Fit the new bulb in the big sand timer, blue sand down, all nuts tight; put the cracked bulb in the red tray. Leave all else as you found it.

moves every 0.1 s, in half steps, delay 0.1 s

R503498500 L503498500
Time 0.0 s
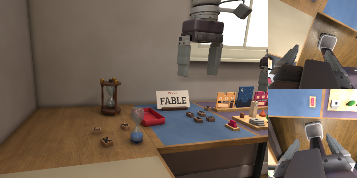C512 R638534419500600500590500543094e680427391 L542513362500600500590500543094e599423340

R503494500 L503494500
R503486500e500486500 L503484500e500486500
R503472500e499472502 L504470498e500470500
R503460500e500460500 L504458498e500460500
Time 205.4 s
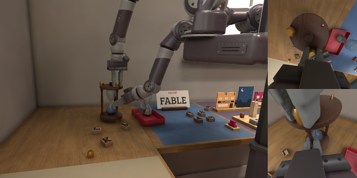C512 R478568467424550541548500588012e552476444 L480543466500600500599500515024e506426439

L503498500502622501500
L503498500499620502500
L503498500499620502500
L503498500502620501500
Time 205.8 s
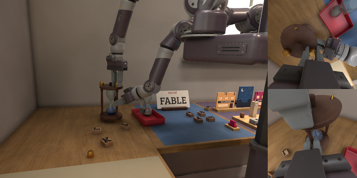C512 R478568467424550541548500588012e552476444 L480543466500600500573500432024e506426439

L503498500502620501500
L503498500500620500500
L502498501500620503500
L503498500500614503500
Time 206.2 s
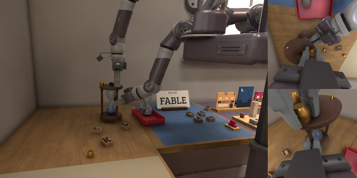C512 R478568467424550541548500588012e552476444 L480543466501600500492500400024e506426439

L502498501500584500500
L503498500500550500511
L503498500500524500500
hold
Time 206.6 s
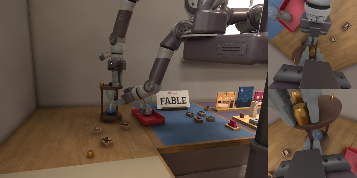C512 R478568467424550541548500588012e552476444 L480543466500600500442500419035e506426439

hold
L502498501502490501500
L502498501502450501500
L503498500500406500500
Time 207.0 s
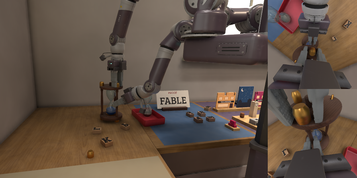C512 R478568467424550541548500588012e552476444 L480543466500600500447500415035e506426439

L503498500498384499500
L503498500500380500500
L503498500500380500500
L503496500500382500500
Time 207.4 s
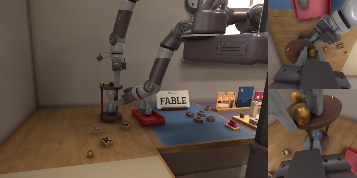C512 R478568467424550541548500588012e552476444 L480543466500600500528500404035e506426439

L503496500500380500500
L503498500500380500500
L503498500500380500500
L502498501500380500500
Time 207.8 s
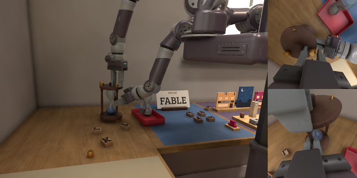C512 R478568467424550541548500588012e552476444 L480543466500600500593500463035e506426439

L502498501501380498500
L503498500501378498500
L503498500500380500500
L503498500500382500500
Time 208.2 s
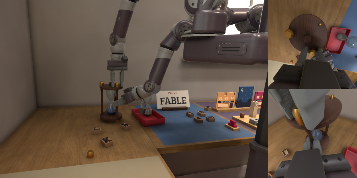C512 R478568467424550541548500588012e552476444 L480543466500600500587500549035e506426439

L503498500500380500500
L503498500501380498500
L503498500501380498500
L503498500500380500500
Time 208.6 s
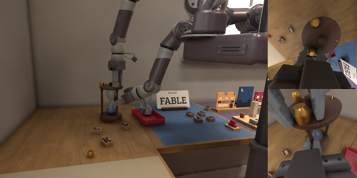C512 R478568467424550541548500588012e552476444 L480543466500600500517500599035e506426439

L502498501500380500500
L502498501500382500500
L503498500500378500500
L503498500500378500500
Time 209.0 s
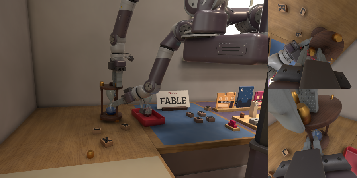C512 R478568467424550541548500588012e552476444 L480543466500600500433500575035e506426439

L503498500500380500500
L503498500500380500500
L503498500500380500500
L502498501500386500500
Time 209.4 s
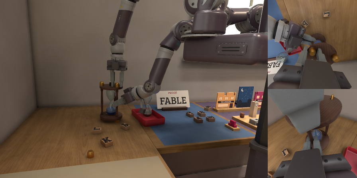C512 R478568467424550541548500588012e552476444 L480543466500600500400500494035e506426439

L502498501500414500500
L503498500502450501487
L503498500502476501500
hold
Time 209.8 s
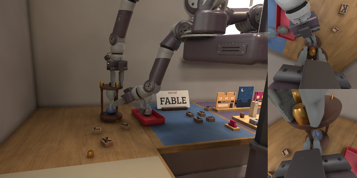C512 R478568467424550541548500588012e552476444 L480543466500600501418500443023e506426439

L503498500
hold
hold
L503498500499550502500
L503498500499600502500
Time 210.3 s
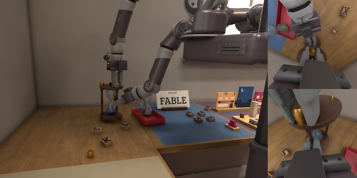C512 R478568467424550541548500588012e552476444 L480543466500600501416500446024e506426439

L503498500499618502500
L503498500499620502500
L503498500500620500500
L503498500500620500500
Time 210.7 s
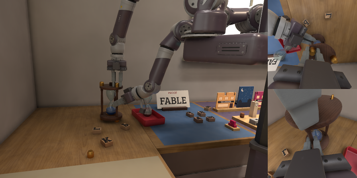C512 R478568467424550541548500588012e552476444 L480543466500600500405500530024e506426439

L503498500502620501500
L503498500502618501500
L501498498499620502500
L501498498499620502500
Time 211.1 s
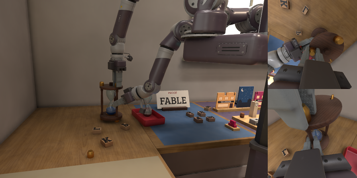C512 R478568467424550541548500588012e552476444 L480543466501600500463500593024e506426439

L502498501502620501500
L502498501500618500500
L502498501499622502500
L502498501500622503500
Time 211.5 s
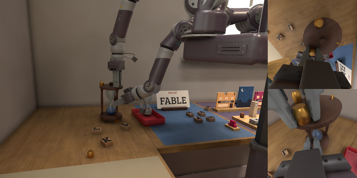C512 R478568467424550541548500588012e552476444 L480543466501600500550500586024e506427439

L502498501502620501500
L502498501500620500500
L502498501499620502500
L502498501500620503500
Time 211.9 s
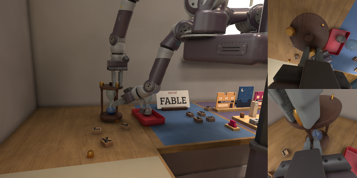C512 R478568467424550541548500588012e552476444 L480543466501600500599499515024e506427439

L503498502502620501500
L503498500500622500497
L503498500499622502497
L503498500500622503500
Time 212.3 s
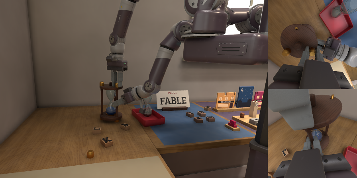C512 R478568467424550542548500588012e552476444 L480543466501600500574500433024e506427439

L503498500502622501497
L503498500500622500500
L503498500499622502500
L503498500500616503500
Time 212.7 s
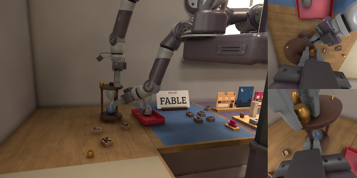C512 R478568467424550542548500588012e552476444 L480543466501600500494500400024e507427439

L502498501502588501500
L502498501500554500511
L502498501500526500500
hold
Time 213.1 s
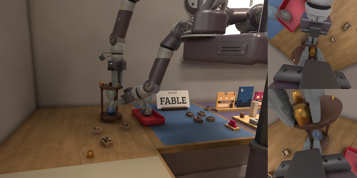C512 R478568467424550542548500588012e552476444 L480543466500600500442500418035e507427439

hold
L503498500502492501500
L503498500500450500500
L503498500500404500500
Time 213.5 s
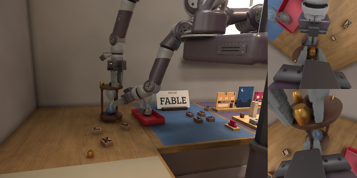C512 R478568467424550541548500588012e552476444 L480543466500600500446500416035e507427439

L504498501500384500500
L504498501500380500500
L503498500500382500500
L503498500500380500500
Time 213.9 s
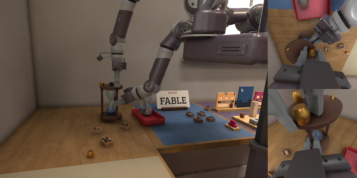C512 R478568467424550541547500588012e552476444 L480543466500600500528500404035e507427439

L503498500500380500500
L503498500500380500500
L503498500500380500500
L503498500500380500500
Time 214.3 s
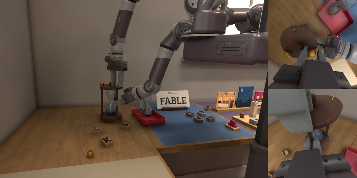C512 R478568467424550541547500588012e552476444 L480543466500600500592500462035e507427439

L503498500501378498500
L503498500501380498500
L503498500500380500500
L503498500500380500500
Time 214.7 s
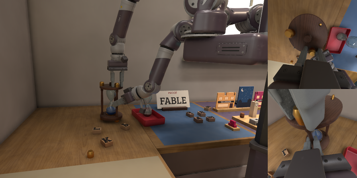C512 R478568467424550541547500588012e552476444 L480543466500600500587500549035e507427439

L503498500500380500500
L503498500500380500500
L503498500500380500500
L503498500501380498500
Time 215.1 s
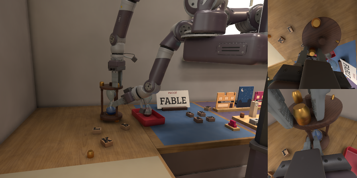C512 R478568467424550541547500588012e552476444 L480543466500600500516500599035e507427439

L503498500501382498500
L503498500500382500500
L503498500500380500500
L503498500500378500500
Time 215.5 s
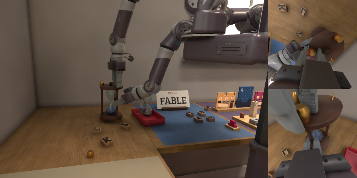C512 R478568467424550541547500588012e552476444 L480543466500600500433500575035e507427439

L503498500500380500500
L502498501500382500500
L502498501500380500500
L503498500500386500500
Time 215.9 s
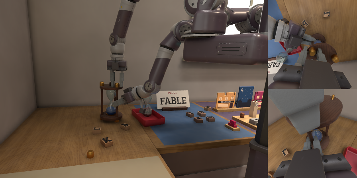C512 R478568467424550541547500588012e552476444 L480543466500600500400500494035e506427439

L503498500500416500500
L503498500500448500488
L503498500500476500500
hold
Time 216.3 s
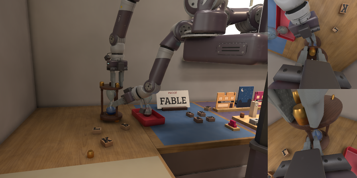C512 R478568467424550541547500588012e552476444 L480543466500600500418501443024e506427439

L503498500499500502497
hold
L503498500500500500496
L503498500500500500509
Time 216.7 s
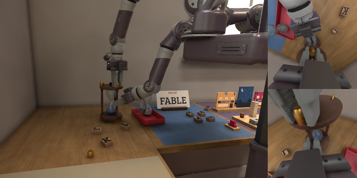C512 R478568467424550541547500588012e552476444 L480543466500600500418500442023e507427439

L503498500500500500490
hold
hold
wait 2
L503498500500548500500
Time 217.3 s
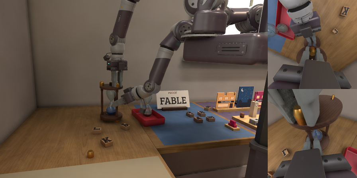C512 R478568467424550541547500588012e552476444 L480543466500600500418500442023e507427439

L503498500500594500500
L503498500500614500500
L504498501502616501500
L503498500500614503500
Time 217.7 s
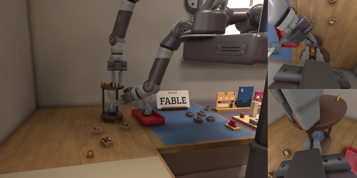C512 R478568467424550542549500587013e552476444 L480543466501600500400501503024e506427439

L504498498500614503500
L502498497500614503500
L501498498500614503500
L501498498500614503500
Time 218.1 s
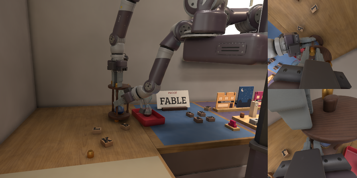C512 R478568467424550542549500587013e552476444 L481543466501600500435501576023e506427439

L501498498500616503509
L504498498500616500500
R501498498 L504498498500616500500
R501498498497498500500 L503498500500614500500
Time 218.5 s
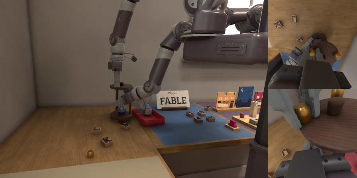C512 R478568467424549542548499588012e552476444 L480543466500600500513500599024e507427439

L503498500500614500500
L503498500502614501500
L503498500502614501500
L503498500499614502500
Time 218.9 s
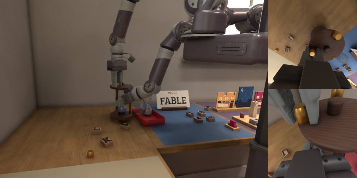C512 R478568467424549542548499588012e552476444 L480543466500600500583500556024e507427439

L503498500500612500500
L503498500502612501500
L503498500502612501500
L503498500499614502500
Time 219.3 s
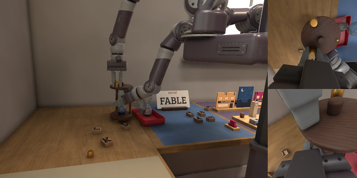C512 R478568467424549542548499588012e552476444 L480543466500600501597500476024e507427439

L503498500499614502500
L504498501500612500500
L503498500500608500500
L503498500500580500500
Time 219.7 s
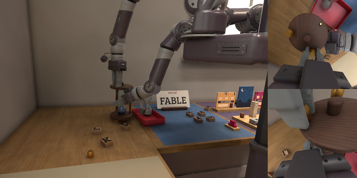C512 R478568467424549542548500588012e552476444 L480543466501600500548500412024e507427439

L503498500502550501504
L503498500502524501500
hold
hold
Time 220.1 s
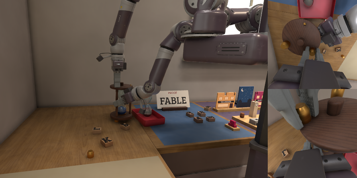C512 R478568467424549543549499587012e552476444 L480543466500600500519500402023e507427439

hold
L503498502
L502500501500510500500
L500500503500546500500
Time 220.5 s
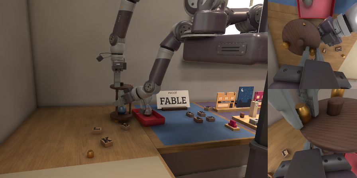C512 R478568467424549543549500587012e552476444 L480543466500600500516500401023e507427439

L502500501500582500500
L502500501500578503500
L503500500500552503500
L504500501502528501500
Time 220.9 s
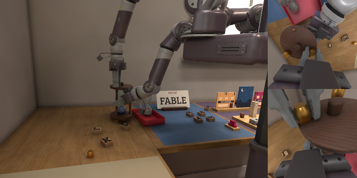C512 R478568467424549543549499587012e552476444 L480543466500600500470500404024e507427439

hold
hold
hold
hold
L502500501500522500500
